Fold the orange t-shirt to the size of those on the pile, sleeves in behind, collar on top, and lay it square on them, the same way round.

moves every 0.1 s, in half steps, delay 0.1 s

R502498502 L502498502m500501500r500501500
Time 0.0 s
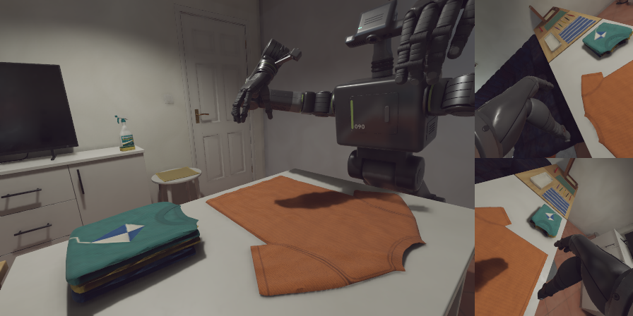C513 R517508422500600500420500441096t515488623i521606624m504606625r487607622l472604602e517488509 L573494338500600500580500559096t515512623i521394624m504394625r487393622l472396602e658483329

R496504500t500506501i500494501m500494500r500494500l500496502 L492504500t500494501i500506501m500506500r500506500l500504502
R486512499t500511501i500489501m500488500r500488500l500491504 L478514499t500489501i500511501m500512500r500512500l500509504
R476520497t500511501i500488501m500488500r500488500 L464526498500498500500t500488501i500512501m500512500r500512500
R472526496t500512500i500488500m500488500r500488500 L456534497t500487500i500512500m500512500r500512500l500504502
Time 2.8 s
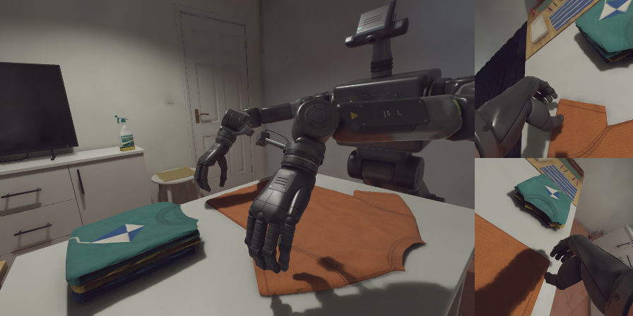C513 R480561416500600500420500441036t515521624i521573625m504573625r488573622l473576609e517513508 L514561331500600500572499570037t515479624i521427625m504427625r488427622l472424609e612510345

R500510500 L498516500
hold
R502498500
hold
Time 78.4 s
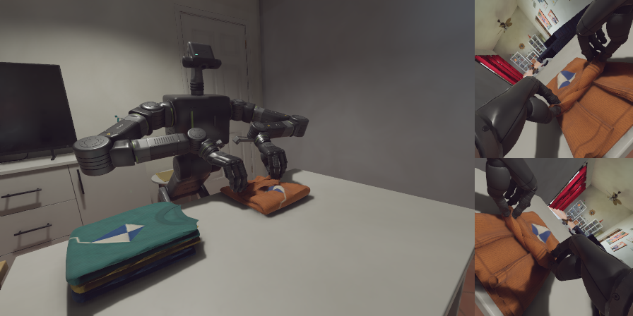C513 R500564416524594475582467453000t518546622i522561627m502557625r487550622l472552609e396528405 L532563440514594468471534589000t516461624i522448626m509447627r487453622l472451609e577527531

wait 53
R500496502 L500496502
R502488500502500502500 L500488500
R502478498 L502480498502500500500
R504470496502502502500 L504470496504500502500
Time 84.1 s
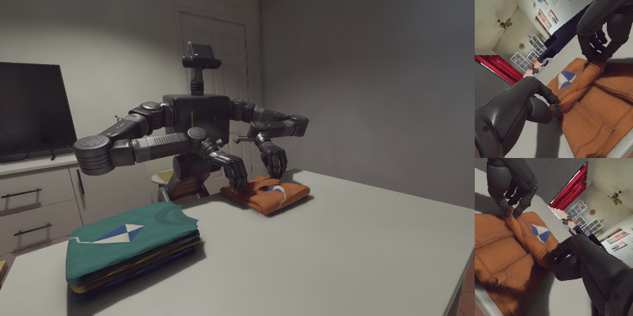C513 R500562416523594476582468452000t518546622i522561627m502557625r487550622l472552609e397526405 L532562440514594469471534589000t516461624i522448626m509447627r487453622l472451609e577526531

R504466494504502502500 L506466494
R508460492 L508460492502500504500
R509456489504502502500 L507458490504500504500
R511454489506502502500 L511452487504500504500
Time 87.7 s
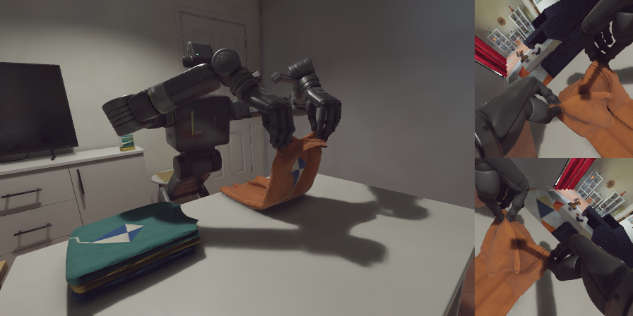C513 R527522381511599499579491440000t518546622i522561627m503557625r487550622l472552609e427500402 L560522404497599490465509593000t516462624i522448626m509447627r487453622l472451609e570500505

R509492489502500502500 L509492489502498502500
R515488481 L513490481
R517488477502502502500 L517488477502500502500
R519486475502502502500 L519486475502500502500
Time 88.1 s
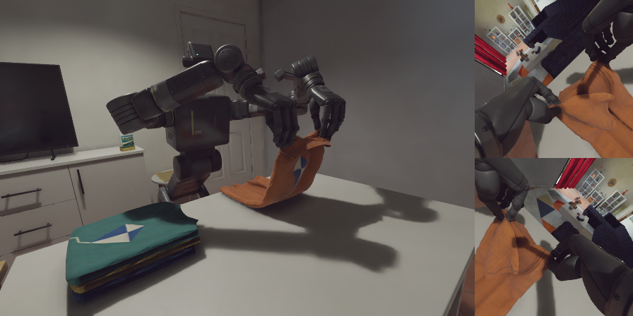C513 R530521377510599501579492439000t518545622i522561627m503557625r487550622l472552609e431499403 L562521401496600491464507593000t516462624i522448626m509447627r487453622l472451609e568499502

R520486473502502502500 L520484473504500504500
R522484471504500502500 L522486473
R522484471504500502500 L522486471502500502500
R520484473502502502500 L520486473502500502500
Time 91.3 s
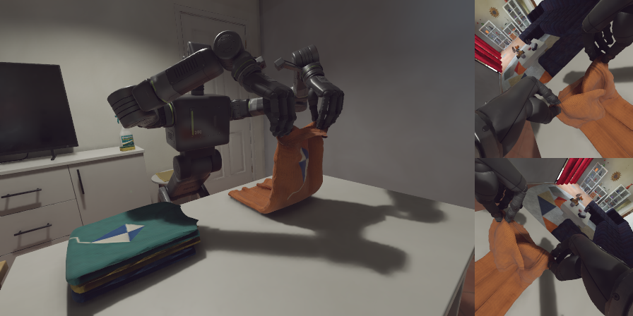C513 R527515382508600504578496438000t518545622i522561627m503557625r487550622l472552609e431495403 L559515405493600495464502593000t516462624i522448626m509447627r487453622l472451609e568495502

R468502540496498498500 L470500542496500496500
R476502533496498498500 L476502533496502496500
R480502529496498498500 L480502527496502496500
R480506529496498496500 L480506527496502496500
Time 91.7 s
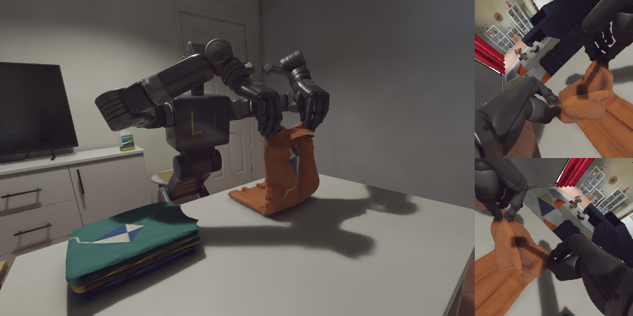C513 R521516389509600502579493439000t518545622i522561627m503557625r487550622l472552609e423496401 L553516412495600492465506593000t516462624i522448626m509447627r487453622l472451609e572496509

R478508529494498496500 L478508529496500496500
R478510529494498498500 L478510531496500498500
R478512531496498498500 L478512531496500498500
R480514531496498498500 L478514531496502496500
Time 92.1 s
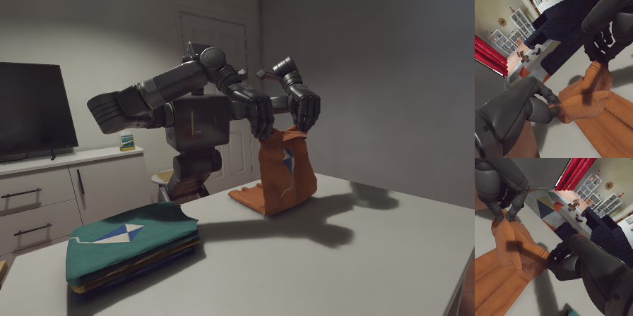C513 R517518395511599497580489440000t518546622i522561627m503557625r487550622l472552609e417498400 L549518418497599488465510593000t516462624i522448626m509447627r487453622l472451609e575498514

R478518531496498496500 L478516531496502496500
R478520531494498498500 L478518529496502496500
R478522531494498498500 L478522529496500496500
R478522531494498498500 L478526529496500496500e509510519
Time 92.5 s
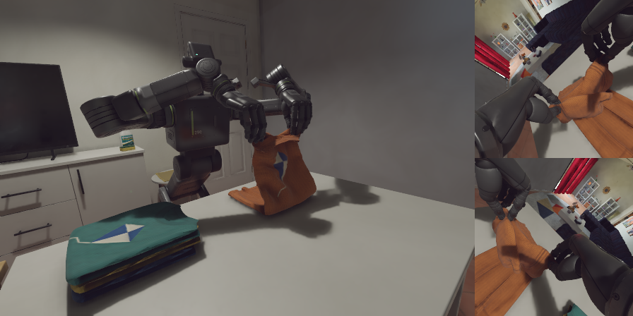C513 R513522401513599494580486442000t518546622i522561627m503557625r487550622l472552609e412501400 L545522424500599485466514593000t516462624i522448626m509447627r487453622l472451609e577501518

R478526529496498496500 L480528531496500496500
R480530529496498496500 L480528529496502496500
R482532529494498496500 L480530527496502496500
R482534527494498498500 L479532525496500496500
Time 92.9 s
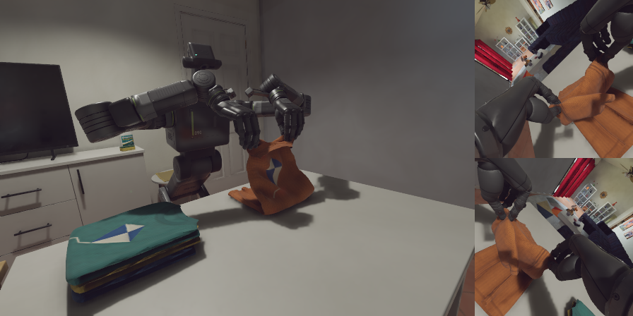C513 R509528406516598491580481443000t518546622i522561627m503557625r487550622l472552609e408505400 L541528429503598482467518593000t516462624i522448626m509447627r487453622l472451609e578504522

R481536525494498498500 L481536525496500496500
R481536523496498498500 L481538525496500496500
R483540523496498498500 L483540523496500496500
R485540521494498498500 L485538521496500496500
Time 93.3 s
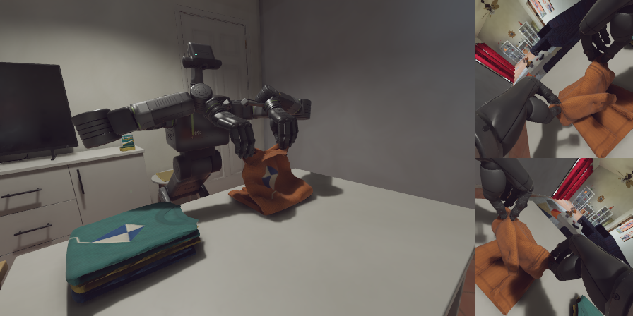C513 R506536410517598487581479445000t518546622i522561627m503557625r487550622l472552609e405509400 L538536433505598479467522592000t516462624i522448626m509447627r487453622l472451609e579508525

R487542521494498496500 L487542519496502496500
R487540519494498496500 L487542517494502496500
R489542517494498496500 L487542517494502496500e499524512
R491540513494498498500 L489540515496500496500e499522510
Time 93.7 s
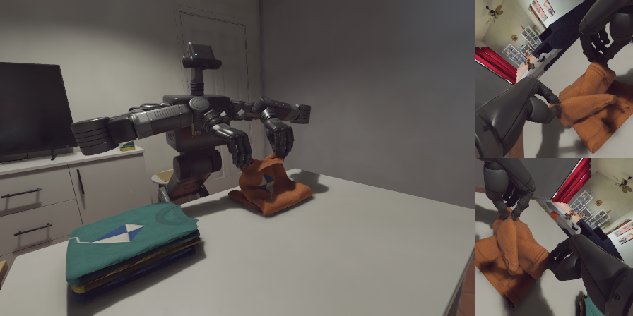C513 R504543413519597484581475447000t518546622i522561627m503557625r487550622l472552609e403513401 L536543436507597476469525592000t516461624i522448626m509447627r487453622l472451609e579513527

R491542513494498498500 L493540512496500496500e499522510
R493542510494498498500 L493542510496500496500
R495542510494498496500 L495542510496500496500
R494538508494500496500 L494540508496500496500
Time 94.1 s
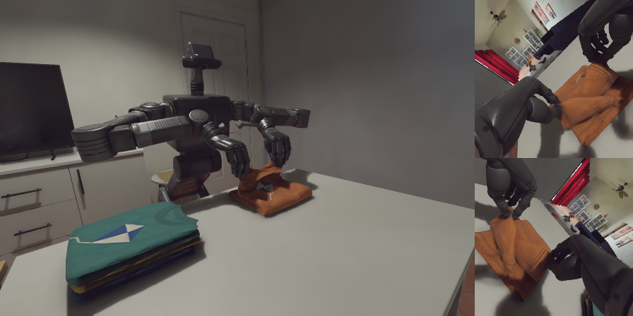C513 R502553415521596480581471450000t518546622i522561627m503557625r487550622l472552609e400519402 L534552438510596473470529591000t516461624i522448626m509447627r487453622l472451609e579519529

R494538506494500496500 L494538508496500496500
R496538506494498498500 L494536506494502496500
R498536504494498498500 L496536504494502494500
R498532504494498498500 L498534502
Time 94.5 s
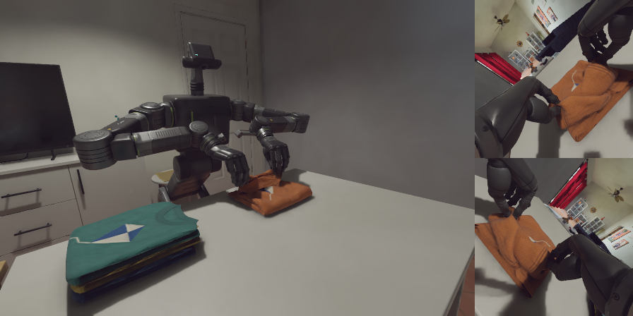C513 R502560416523594476581468451000t518546622i522561627m503557625r487550622l472552609e399524404 L533560439513594469471533590000t516461624i522448626m509447627r487453622l472451609e578524531

R498520502 L498522502498500496500
hold
L498498502498500500500
hold
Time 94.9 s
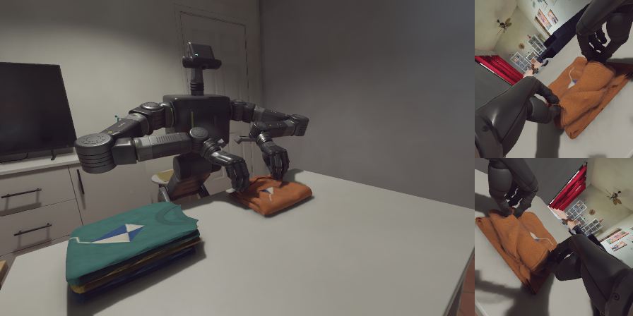C513 R502563416524594475581467452000t518546622i522561627m503557625r487550622l472552609e399526404 L533563439514594468472534590000t516461624i522447626m509447627r487453622l472451609e577526532

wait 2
L500498500
R500500500 L502498500
hold
L500498500
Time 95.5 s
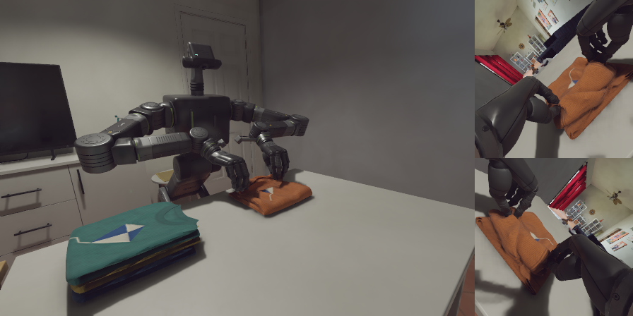C513 R502563416524594475581467452000t518546622i522561627m503557625r487550622l472552609e399526404 L534563439514594468471534589000t516461624i522447626m509447627r487453622l472451609e577526532

hold
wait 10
R500486500 L500486500502500500500e504486496
R502474500502500500500 L502474498e504478494
R502462496504502502500 L504462496502500502500e506472492
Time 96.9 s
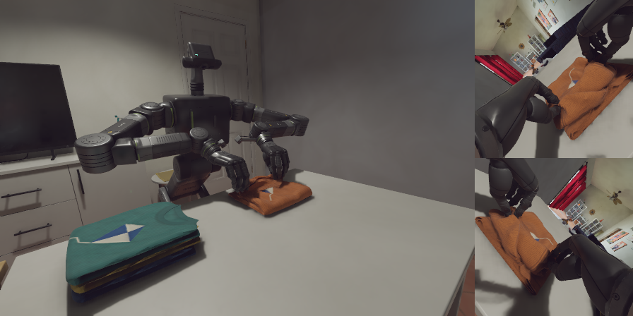C513 R502562416524594475581467452000t518546622i522561627m503557625r487550622l472552609e399524404 L534562439514594469471534590000t516461624i522448626m509447627r487453622l472451609e578524531

R504458496 L504460496502500504500
R506452492504502502500 L506454494504498504500
R507448490506500502500 L507448490504498504500
R509446485506502502500 L511444485504500504500
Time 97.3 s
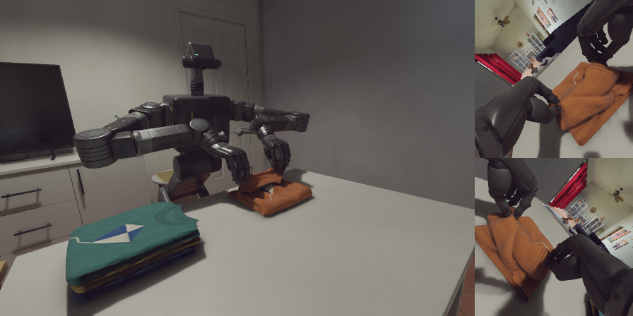C513 R503555415522595477581469451000t518546622i522561627m503557625r487550622l472552609e400521403 L534555438512595471470532590000t516461624i522448626m509447627r487453622l472451609e578521530

R513444481506502504500 L513444481506500504500
R517442477506502504500 L517442477506500504500
R520440473506502504500 L520442473506498506500e501458482
R522442469506502504500 L524444469506498506500
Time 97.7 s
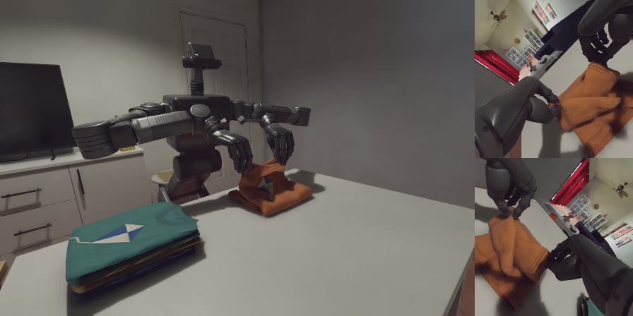C513 R505544411520596482581474448000t518546622i522561627m503557625r487550622l472552609e404513401 L538543433509596475469527591000t516461624i522448626m509447627r487453622l472451609e579512526

R524444465508502504500 L526444466506498506500
R528450460508502504500 L528448462506500504500
R530452458508502502500 L530452458504500504500
R533456454506502502500 L533456454504500506500
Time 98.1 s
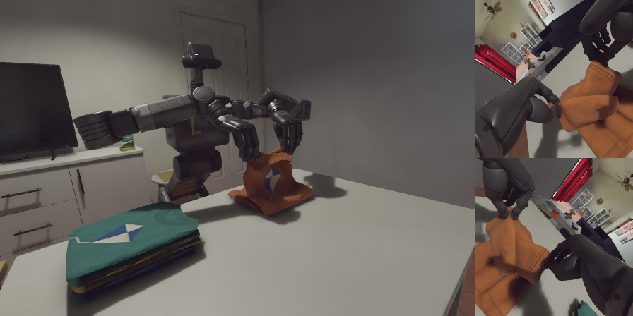C513 R511534404517598487581479446000t518546622i522561627m503557625r487550622l472552609e409507400 L543534426506598479468521592000t516461624i522448626m509447627r487453622l472451609e578506522

R533460452508504504500 L535462452506498506500
R535468450508504504500 L537468452506498506500
R537472450508502504500 L537474450506498506500
R535480448506502502500 L537480452506498506500e484482465
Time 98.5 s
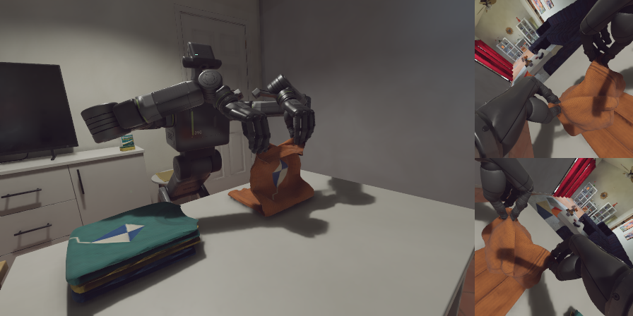C513 R517527394514599492581484443000t518546622i522561627m503557625r487550622l472552609e416503400 L550527417502599484466516593000t516461624i522448626m509447627r487453622l472451609e576503515

R535484450506502502500 L535484452504500504500e482482463
R533490452506502502500 L533490454504500504500
R533496454506502504500 L533496454504500504500
R532502458504502504500 L532500458504498504500
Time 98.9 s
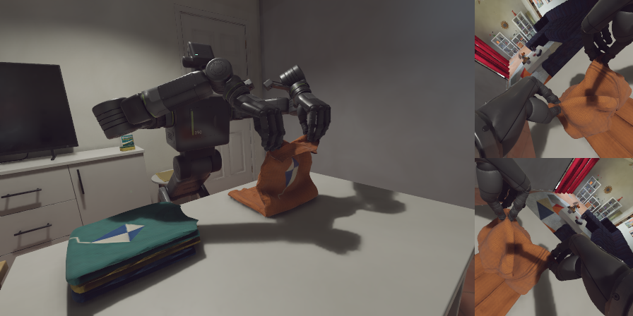C513 R525524384512599497580488442000t518546622i522561627m503557625r487550622l472552609e424501401 L557525407498599488465511593000t516461624i522448626m509447627r487453622l472451609e572500508

R528504460504502502500 L530502460504498502500
R524504465504502502500 L526504464504498502500
R522506467504502502500 L522506469502500502500
R520506473 L519508475502500502500
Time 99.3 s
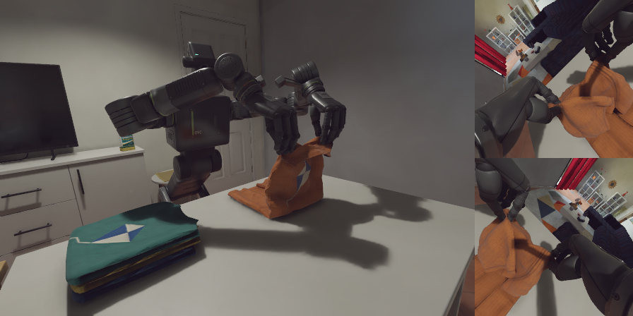C513 R530526376510599501580492440000t518546622i522561627m503557625r487550622l472552609e431501403 L563526400496600491464507593000t516461624i522448626m509447627r487453622l472451609e568500502

R515506479502502500500l500499500 L517508481502500502500
R507504490 L509502487
R502500496
hold
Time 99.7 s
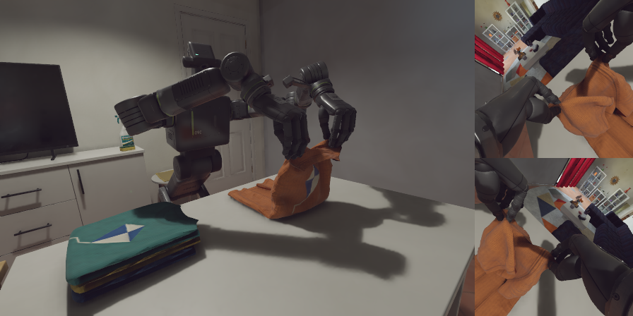C513 R533527373510600502579494440000t518546622i522561627m503557625r487550622l472552609e434501403 L566527396495600492464505593000t516461624i522448626m509447627r487453622l472451609e566500499

hold
hold
hold
hold
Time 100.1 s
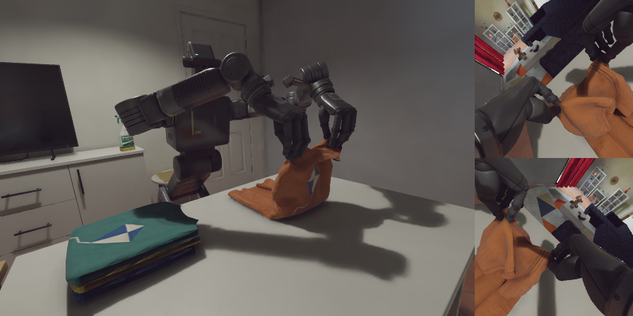C513 R533527372510599502579493440000t518546622i522561627m503557625r487550622l472551609e434501404 L565527396495600492464506593000t516461624i522448626m509447627r487453622l472451609e566500499

hold
hold
hold
hold
L498498502
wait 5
R495498510 L495498510
R489498517498500500500 L489496517498500498500
R483498523 L483496523
R481498525496498498500 L482498527498500498500
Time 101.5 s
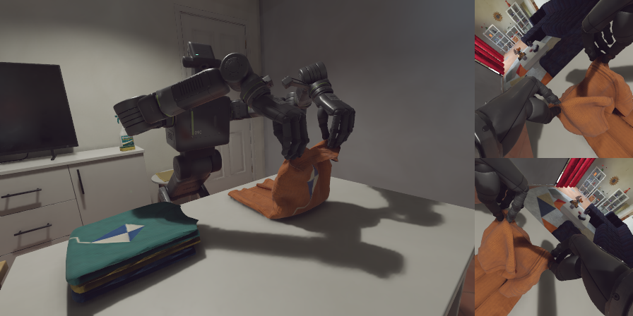C513 R532527374510599501579493440000t518546622i522561627m503557625r487550622l472551609e432501403 L564527397496600491464507593000t516461624i522448626m509447627r487453622l472451609e568501501

R480498529496498498500 L480500529498500498500e515502523
R478500533496498498500 L478502531496500498500e518502527
R474502536496498498500 L476502533496502496500
R472506538496498498500 L474506538496502496500
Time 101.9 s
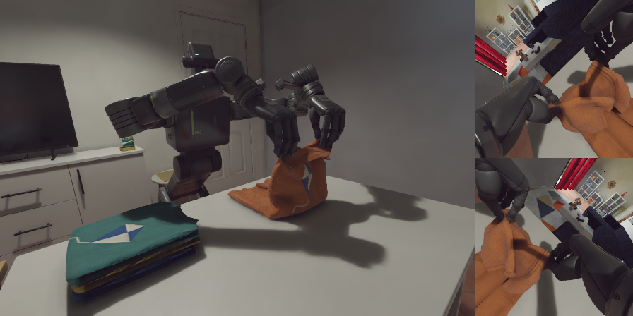C513 R528528380511599498580490441000t518546622i522561627m503557625r487550622l472551609e426502401 L560528403497599489464509593000t516461624i522448626m509447627r487453622l472451609e571501507

R472508540496498498500 L472508540496500496500
R470508542494498498500 L468510542496500496500
R470512542494498496500 L469510544496500496500
R469514544494498496500 L469514544496502496500
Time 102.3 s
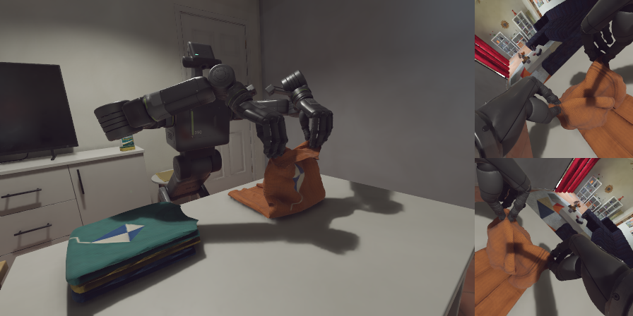C513 R523529386513599495580487442000t518546622i522561627m503557625r487550622l472551609e420504401 L556529409500599486465513593000t516461624i522448626m509447627r487453622l472451609e574503511

R469518544494498498500 L469518544494502496500
R467520544494498498500 L469522544494502496500
R469526544494498498500 L469524544494500496500e512512527
R469528544494498496500 L468528542496500496500
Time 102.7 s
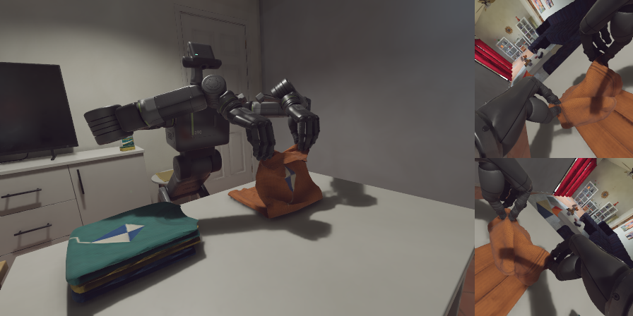C513 R517533395515598491581482444000t518546622i522561627m503557625r487550622l472551609e412507400 L549534418503598482467518592000t516461624i522448626m509447627r487453622l472451609e577507519

R470530542494498496500 L468530542496502494500
R470530540494498496500 L470532540496502494500
R472534538492498498500 L472534538494502496500
R476536537492498498500 L474536536494500496500
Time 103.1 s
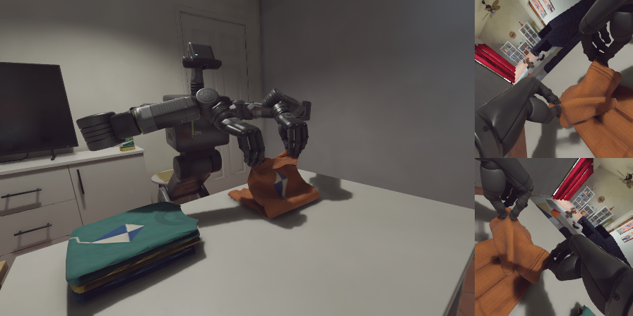C513 R511540403518597486581478446000t518546622i522561627m503557625r487550622l472551609e406511401 L543540426506597478468523592000t516461624i522448626m509447627r487453622l472451609e578511523

R478538533494498498500 L476538533494500496500
R480538529494498496500 L478538529496502494500
R479538525494498496500 L481540525496502496500
R481538523494498498500 L483538523496500496500
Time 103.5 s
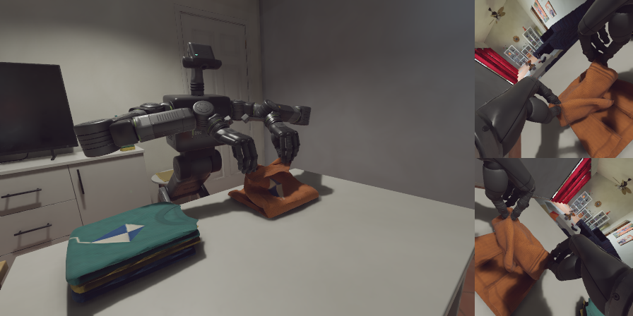C513 R507547408520596482581474448000t518546622i522561627m503557625r487550622l472551609e403516401 L539548432509596474469527591000t516461624i522448626m509447627r487453622l472451609e579516527

R485536521494498498500 L485536521496500496500e499522512
R487536519494498498500 L487536519496500496500e499520510
R489534515496498498500 L489534515496502496500e497520510
R491534513496498498500 L491534513496502496500e496522508
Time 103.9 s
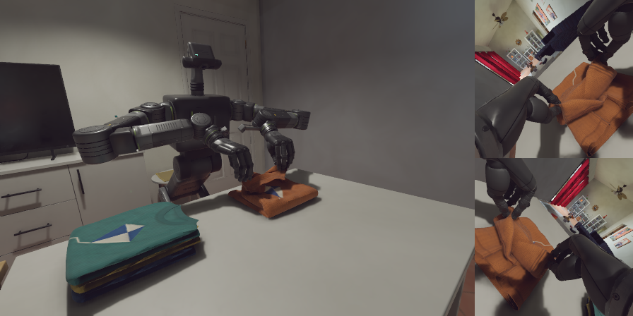C513 R504554412521595479582471450000t518546622i522561627m503557625r487550622l472551609e401519402 L537554435511595472470530590000t516461624i522448626m509447627r487453622l472451609e578519529

R493528510496498498500 L493528510496500496500
R493526510496498498500 L494526508496500498500
R494522506496500498500 L494522506498500498500
R496520504 L496520506498500498500
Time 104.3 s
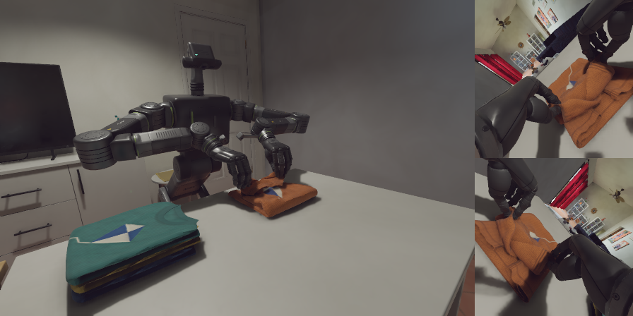C513 R503561414523594476582468452000t518546622i522561627m503557625r487550622l472551609e399524404 L535561437513594469471534590000t516461624i522448626m509447627r487453622l472451609e578524530

R498510502498500498500
L498504502
R498500502
hold
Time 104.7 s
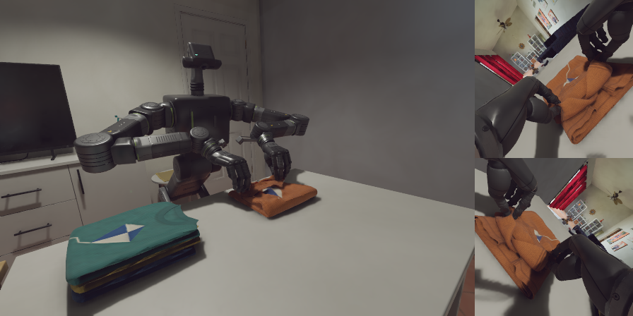C513 R502563414523594475582467452000t518546622i522561627m503557625r487550622l472551609e399525404 L535563437514594468471534589000t516461624i522448626m509447627r487453622l472451609e577526531

hold
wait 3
R502484498 L502484500
R504472496502500502500 L502470498500502500500
R504462496 L504458496502502500500
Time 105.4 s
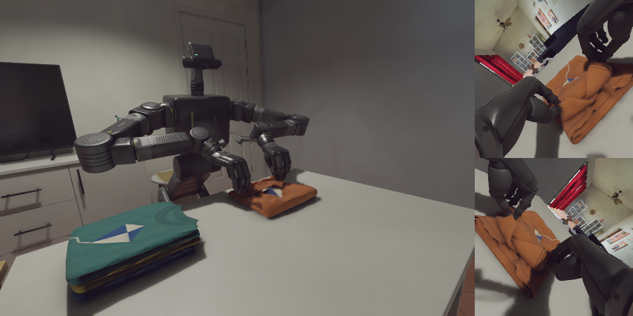C513 R503562414523594475582467452000t518546622i522561627m503557625r487550622l472551609e399524404 L535562437514594468471534589000t516461624i522448626m509447627r487453622l472451609e578525531

R504460496504500502500 L504458496504500502500
R504458494504500502500 L504456494504500504500
R506452492504500502500 L506454492504500504500e503466490
R508452492504500504500 L508452492504500504500e503462490
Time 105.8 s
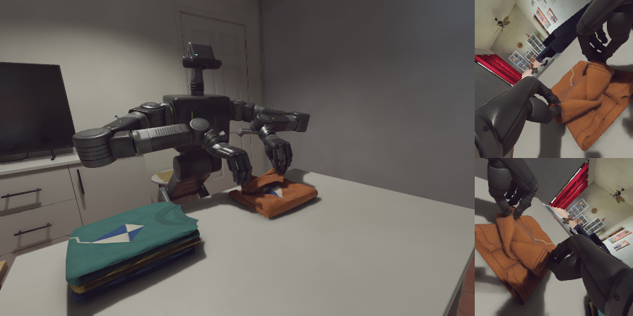C513 R504554412522595478582470452000t518546622i522561627m503557625r487550622l472551609e400519402 L536554436512595471471532590000t516461624i522448626m509447627r487453622l472451609e579519529

R508450492506500504500 L507452490504500504500
R509450487506502504500 L509452487506500504500
R511450483506502504500 L511448485506500504500
R515450481506502504500 L513448481506500504500
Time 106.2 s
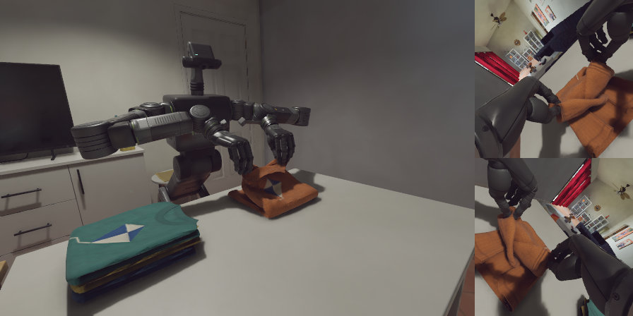C513 R505546411520596481582473450000t518546622i522561627m503557625r487550622l472551609e402515401 L537546434510596474471528591000t516461624i522448626m509447627r487453622l472451609e579514527

R517448479508502504500 L515448479506500504500
R518448473508502504500 L519450475506500506500
R520450471508502504500 L522450471506498506500
R524452469508504504500 L524452467506498506500
